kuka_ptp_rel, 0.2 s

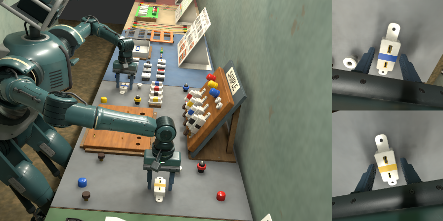R joints 101 40 -114 59 -73 80 -83, 588 -352 819, 0 1 -100, -99 -14 0, 54. L joints 72 93 -74 135 89 -88 -47, 291 356 818, 0 0 -100, -100 -3 0, 54. Torso joints 260. Base. Camera 696 -1318 1595, -10 88 -46, 98 15 8

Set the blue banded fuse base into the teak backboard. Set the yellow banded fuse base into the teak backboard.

R: PTP_REL {A1 0.00, A2 0.00, A3 -0.01, A4 0.03, A5 -0.01, A6 -0.01, A7 0.21}
R: GRIP(15.2)
L: PTP_REL {A1 -0.03, A2 0.03, A3 -0.01, A4 0.13, A5 -0.20, A6 0.06, A7 0.10}
L: GRIP(16.2)
